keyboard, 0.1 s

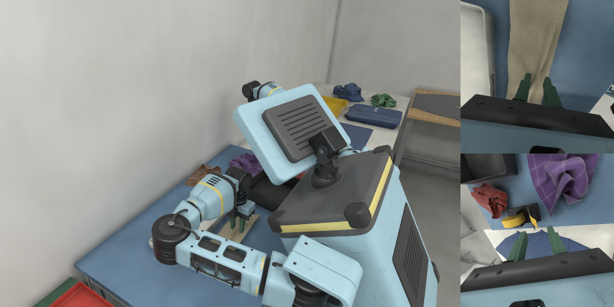R 155 654 1343, 28 94 -18, -80 33 50, 40. L 20 775 811, 0 100 -1, 84 0 -54, 26. Base. Camera 821, 0 50 86, 100 1 0

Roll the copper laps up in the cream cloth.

L> f3 w1
